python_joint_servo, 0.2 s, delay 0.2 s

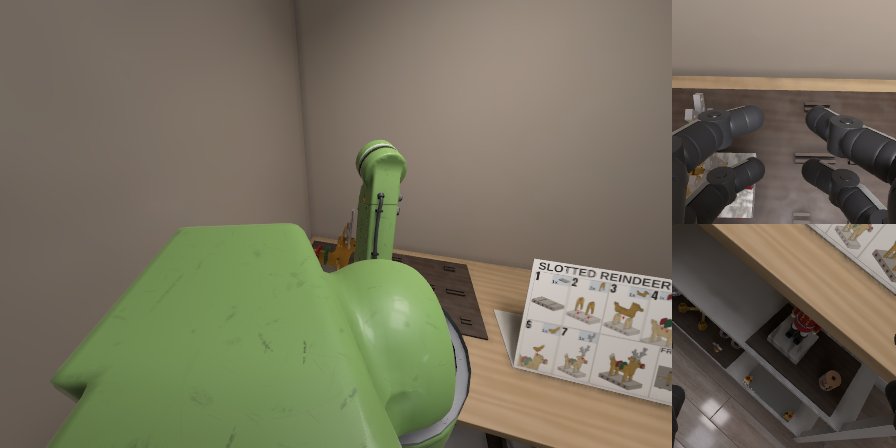R joints 1 32 46 27 102 -132 33, 624 -12 140, -9 78 -62, 89 34 29, 126, tips 18 -74 147, 18 74 147, -18 74 147, -18 -74 147. L joints 78 -2 89 70 66 -150 149, 204 671 352, 21 66 -72, 95 -32 -1, 24, tips 19 20 147, 18 -20 146, -18 -20 147, -18 20 147. Torso joints 666. Base. Head 86 33. Camera 39 90 683, 6 83 -55, 100 -7 0
right.servo_j([0.019, 0.550, 0.799, 0.474, 1.779, -2.309, 0.579])
right.gripper.move(0.126)
right.move_thumb(0.018, -0.074, 0.147)
right.move_index(0.018, 0.074, 0.147)
right.move_middle(-0.018, 0.074, 0.147)
right.move_ring(-0.018, -0.074, 0.147)
left.servo_j([1.353, -0.031, 1.562, 1.223, 1.150, -2.616, 2.594])
left.gripper.move(0.024)
left.move_thumb(0.019, 0.020, 0.147)
left.move_index(0.018, -0.020, 0.146)
left.move_middle(-0.018, -0.020, 0.147)
left.move_ring(-0.018, 0.020, 0.147)
torso.move(0.666)
base.move(0.000, 0.000, 0.000)
head.move(1.500, 0.581)

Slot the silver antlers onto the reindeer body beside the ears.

right.servo_j([0.019, 0.545, 0.839, 0.434, 1.774, -2.304, 0.570])
left.servo_j([1.110, -0.032, 1.503, 1.254, 0.920, -2.553, 2.648])
left.gripper.move(0.023)
left.move_thumb(0.019, 0.019, 0.147)
left.move_index(0.018, -0.019, 0.146)
left.move_middle(-0.018, -0.020, 0.146)
torso.move(0.663)
head.move(1.497, 0.582)
